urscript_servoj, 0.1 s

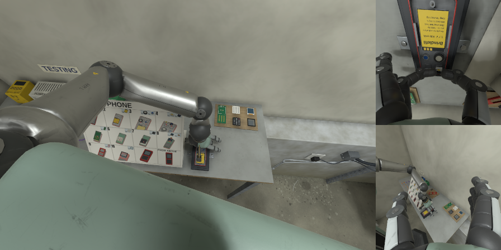R joints -21 60 61 129 -60 46 167, 400 -292 553, 42 90 -15, 91 -42 2, 126, tips 0 -75 145, 23 74 147, 0 74 147, -23 74 147. L joints 64 23 -102 101 -70 -39 87, 437 75 22, 20 2 -98, -20 98 -3, 7, tips 0 14 128, 23 -93 137, 0 -11 131, -23 -93 136. Torso joints 843. Base. Head 19 60. Camera 117 20 753, 47 16 -87, 32 -95 0
servoj([-0.3729, 1.0386, 1.0722, 2.2539, -1.0413, 0.7994, 2.9183]) # right
rq_move(0) # right
set_thumb([0.000, -0.075, 0.145]) # right
set_index([0.023, 0.074, 0.147]) # right
set_middle([0.000, 0.074, 0.147]) # right
set_ring([-0.023, 0.074, 0.147]) # right
servoj([1.1256, 0.4094, -1.7777, 1.7666, -1.2185, -0.6793, 1.5106]) # left
rq_move(240) # left
set_thumb([0.000, 0.014, 0.128]) # left
set_index([0.023, -0.093, 0.137]) # left
set_middle([0.000, -0.011, 0.131]) # left
set_ring([-0.023, -0.093, 0.136]) # left
set_torso([0.843])
set_base([0.000, 0.000, 0.0000])
set_head([0.3298, 1.0455])

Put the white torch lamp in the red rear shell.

servoj([1.1241, 0.4080, -1.7781, 1.7626, -1.2144, -0.6799, 1.5067]) # left
rq_move(246) # left
set_thumb([0.000, 0.012, 0.128]) # left
set_middle([0.000, -0.010, 0.130]) # left
set_base([0.000, 0.000, -0.0001])
